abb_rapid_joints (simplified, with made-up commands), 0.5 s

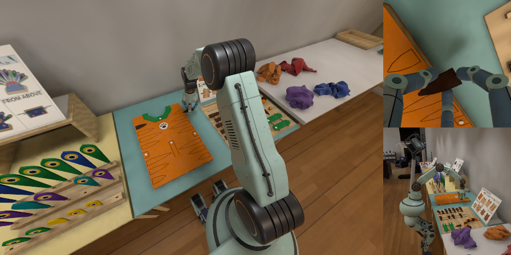R joints 9 38 83 2 49 141, 548 -87 74, 0 0 -100, -87 -48 0, 30, tips 0 -23 147, 20 12 146, -20 12 147. Torso joints 216. Base. Head -28 55. Camera 39 176 692, 50 -27 -82, -47 -88 0
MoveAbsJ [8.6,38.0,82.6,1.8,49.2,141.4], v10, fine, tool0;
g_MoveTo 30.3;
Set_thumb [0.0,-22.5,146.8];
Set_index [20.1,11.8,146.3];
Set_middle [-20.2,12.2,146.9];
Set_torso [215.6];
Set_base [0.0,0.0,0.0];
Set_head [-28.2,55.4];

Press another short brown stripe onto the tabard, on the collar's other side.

MoveAbsJ [3.5,45.6,69.8,1.2,54.2,146.4], v150, fine, tool0;
g_MoveTo 15.5;
Set_thumb [0.0,-18.9,145.4];
Set_index [16.8,9.9,145.0];
Set_middle [-15.4,8.5,145.3];
Set_base [-0.1,-0.2,0.0];
